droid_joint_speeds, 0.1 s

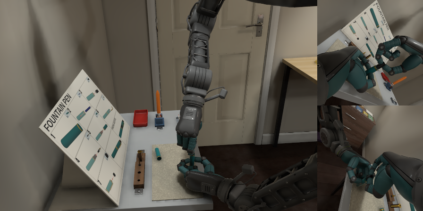R joints 16 40 -85 113 4 -38 21, 220 -2 79, 6 2 -100, 37 93 4, 1, tips 17 34 106, 20 55 108, 6 44 63, -10 43 56. L joints -19 12 -40 58 -3 54 89, 220 -12 45, 16 -99 0, -99 -16 1, 3, tips 18 -33 107, 19 -58 108, 6 -45 63, -10 -43 56. Torso joints 575. Base. Camera 309 643 559, 0 -90 -44, -100 3 -6

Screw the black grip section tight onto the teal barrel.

[-1.22, -0.48, 0.83, -0.04, -1.73, -0.83, 1.58, 1.00, 0.000, 0.000, 0.000, 0.000, 0.000, 0.000, 0.000, 0.000, 0.000, 0.000, 0.000, 0.000, 0.01, 0.00, 0.00, 0.00, 0.00, -0.01, 0.00, 1.00, 0.000, 0.000, 0.000, 0.000, 0.000, 0.000, 0.000, 0.000, 0.000, 0.000, 0.000, 0.000, -0.001, 0.000, 0.000, 0.00]
